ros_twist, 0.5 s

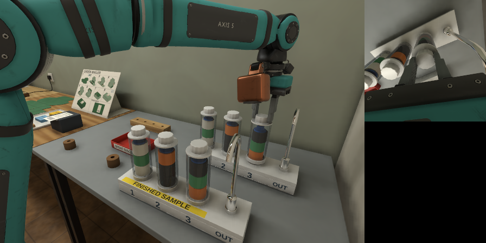R 651 -421 208, 1 0 -100, -34 -94 0, 36. Camera 83 -430 396, 83 41 -37, 44 -90 -1

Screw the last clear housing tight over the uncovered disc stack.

twist: {linear: {x: 0.000, y: 0.000, z: 0.000}, angular: {x: -0.01, y: 0.00, z: -0.06}}
gripper: {position: 0.047}
